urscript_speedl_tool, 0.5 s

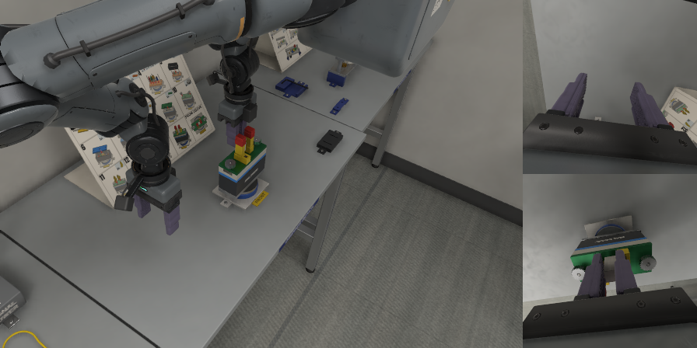R -6 691 844, 0 100 0, 54 0 84, 19. L -153 685 565, 0 100 0, -84 0 54, 65. Base. Camera 858, 6 69 72, 100 -8 0

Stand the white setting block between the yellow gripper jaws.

speedl(in_tool([0.001, 0.001, 0.012, 0.00, 0.00, 0.02]), a=5) # right
rq_move(163) # right
speedl(in_tool([0.000, 0.000, 0.000, 0.00, 0.00, 0.00]), a=5) # left
rq_move(79) # left
set_base([0.000, 0.000, 0.000])
